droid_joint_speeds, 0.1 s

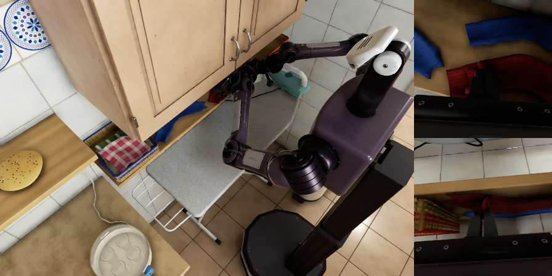R joints 65 61 -77 106 -37 -41 -71, 632 -248 1160, 76 0 -65, 0 100 0, 3. L joints 49 -2 -57 74 -9 -86 -106, 642 -71 1159, 66 13 -74, 19 -98 0, 3. Torso joints 943. Base. Camera -3 674 2140, 41 -42 -81, -73 -68 -2

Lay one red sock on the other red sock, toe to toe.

[0.01, -0.03, 0.02, -0.04, -0.09, 0.02, 0.03, 0.97, -0.02, -0.03, 0.05, -0.03, -0.02, -0.01, -0.02, 1.00, 0.000, 0.000, 0.000, 0.00]
